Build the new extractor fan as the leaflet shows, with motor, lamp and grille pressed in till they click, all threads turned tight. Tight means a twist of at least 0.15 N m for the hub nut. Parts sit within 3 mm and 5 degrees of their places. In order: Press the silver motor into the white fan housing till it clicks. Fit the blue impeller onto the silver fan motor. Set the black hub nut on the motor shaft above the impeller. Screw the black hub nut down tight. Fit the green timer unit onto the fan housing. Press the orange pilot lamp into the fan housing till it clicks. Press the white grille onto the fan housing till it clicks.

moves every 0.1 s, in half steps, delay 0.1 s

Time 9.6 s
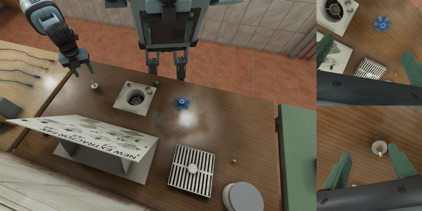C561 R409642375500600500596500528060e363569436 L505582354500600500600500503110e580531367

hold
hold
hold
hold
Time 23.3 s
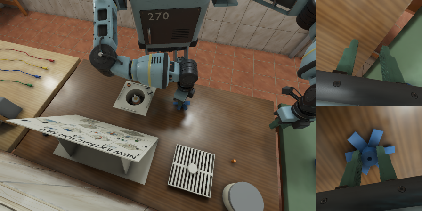C561 R522661345499600500548500588025e446603357 L615651307500600500600500503035e631576379

R431432504500510500500e433476497
R417440505500512500500e420480504
R410446506501512502500e415478508
R406452505501512502500 Le499492498
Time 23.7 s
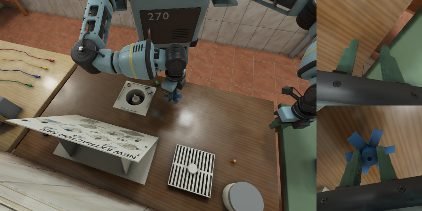C561 R508645346500600499555500584025e432597356 L615651307500600500600500503035e631576379

R404460506503512501500
R400466505500512500500
R398476506500512500500
R400494505501510502500
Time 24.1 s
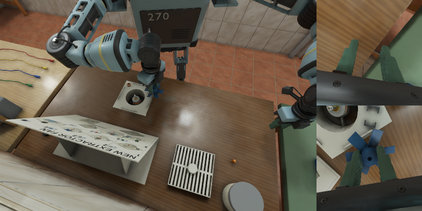C561 R487636348500600499562501578025e412593361 L615651307500600500600500503035e631575379

R408514504501510502500
R437532504500508500500
R469542503500506500500
R490530502
